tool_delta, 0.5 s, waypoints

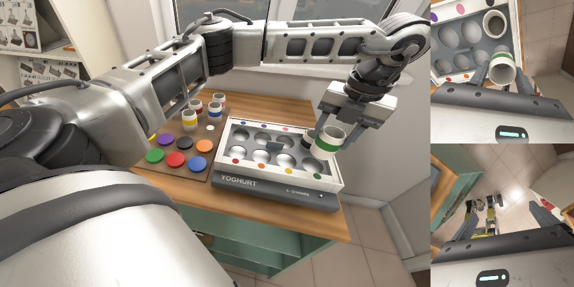R 395 158 -100, 0 100 0, 70 0 -72, 110. L 279 282 298, 2 100 3, 78 1 -63, 55. Base. Head 46 45. Camera 443, 0 71 70, 100 0 0

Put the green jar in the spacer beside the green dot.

R500500500 L499500526500500500488 B500500500
